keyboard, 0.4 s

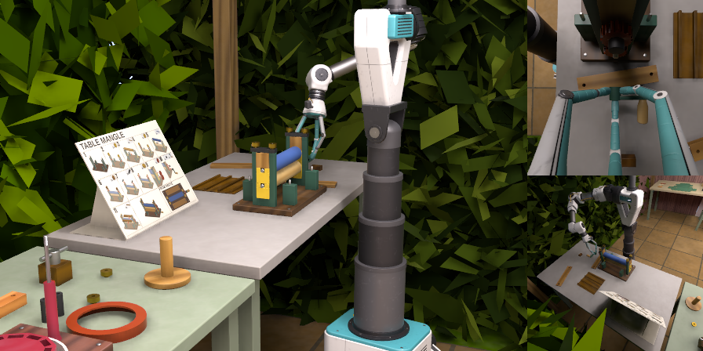R 155 540 2508, -14 94 -33, -61 18 77, 19, tips 0 -15 199, 14 8 199, -14 8 200. Base. Camera 634, 0 24 97, 100 1 0

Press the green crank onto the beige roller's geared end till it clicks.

> a3 s7 i1 x15
